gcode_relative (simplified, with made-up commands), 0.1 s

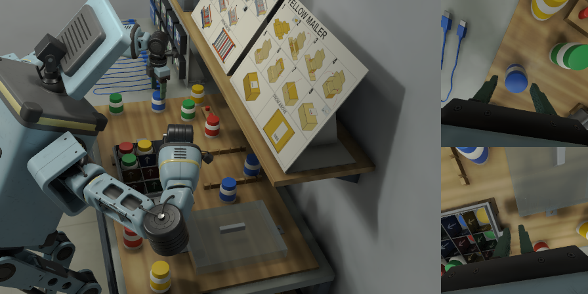R 335 -341 131, 0 0 -100, -34 -94 0, 18. L 608 207 100, 0 0 -100, -9 -100 0, 68. Base. Camera -316 -1271 1208, 51 59 -62, 79 -60 8

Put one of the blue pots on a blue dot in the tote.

T2 G91 G1 X-0.4 Y0.7 Z-4.0
